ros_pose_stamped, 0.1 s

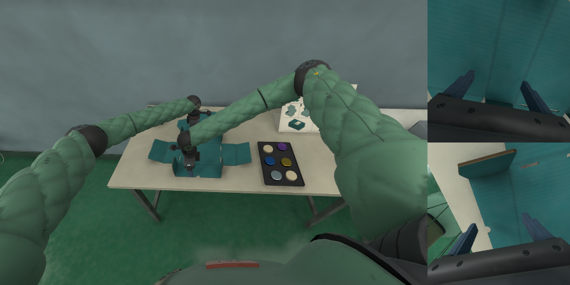R 631 -10 823, 3 -1 -100, 97 -25 3, 90. L 888 -65 820, 0 0 -100, -97 25 0, 94. Base. Head -12 48. Camera 144 -18 1552, 65 -14 -75, -21 -98 0
right_pose: {position: {x: 0.6307, y: -0.0102, z: 0.8235}, orientation: {x: 0.790, y: 0.613, z: 0.008, w: 0.012}}
right_gripper: {position: 0.0903}
left_pose: {position: {x: 0.8876, y: -0.0650, z: 0.8198}, orientation: {x: 0.612, y: -0.791, z: -0.001, w: 0.001}}
left_gripper: {position: 0.0943}
base: {forward: 0.0000, left: 0.0000, turn_left: 0.000}
head: {pan: -0.211, tilt: 0.838}

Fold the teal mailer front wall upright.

right_pose: {position: {x: 0.6311, y: -0.0107, z: 0.7989}, orientation: {x: 0.790, y: 0.612, z: 0.008, w: 0.012}}
left_pose: {position: {x: 0.8873, y: -0.0644, z: 0.7916}, orientation: {x: 0.612, y: -0.791, z: -0.001, w: 0.000}}
base: {forward: 0.0000, left: -0.0002, turn_left: 0.000}
